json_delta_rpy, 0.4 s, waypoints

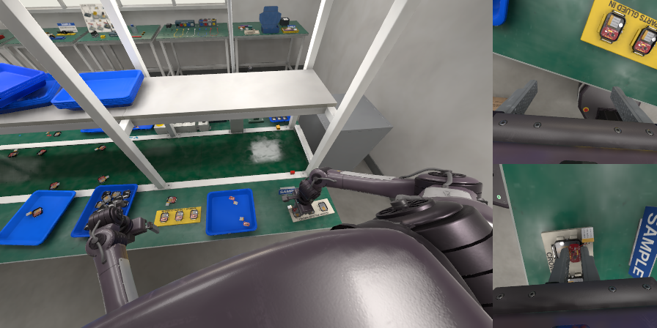R 313 -365 37, 0 0 -100, 99 -16 0, 16. L 420 321 107, 0 0 -100, 0 -100 0, 110. Base. Camera 123 -27 826, 55 -21 -81, -35 -94 0

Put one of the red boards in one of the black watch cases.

{"right": {"position": {"x": 0.3, "y": 0.0, "z": -6.0}, "rotation": {"roll": 0.0, "pitch": 0.0, "yaw": -0.3}, "grip": 0.29}, "left": {"position": {"x": 0.0, "y": -0.1, "z": 0.0}, "rotation": {"roll": -0.1, "pitch": 0.0, "yaw": 0.0}}, "base": {"forward": 0.1, "left": 0.1, "turn_left": 0.0}}
